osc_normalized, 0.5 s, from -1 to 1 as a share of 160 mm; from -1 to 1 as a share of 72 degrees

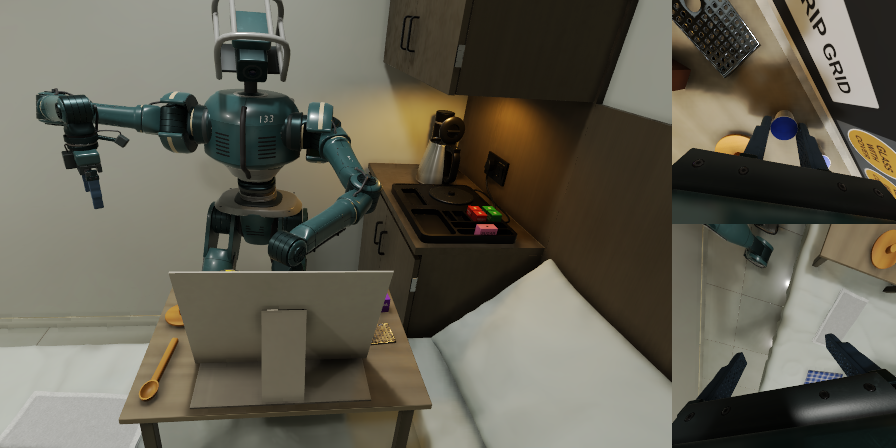R 361 -328 1057, 0 0 -100, 79 61 0, 110. L 585 185 866, -1 2 -100, 80 -61 -2, 35. Base. Camera 1296 263 1494, -89 1 -45, -2 100 7

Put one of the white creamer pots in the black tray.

[0.000, 0.000, 0.000, 0.000, 0.000, 0.000, -1.00, -0.040, 0.048, 0.241, 0.000, -0.001, 0.005, 0.38, 0.000, 0.000, 0.000]
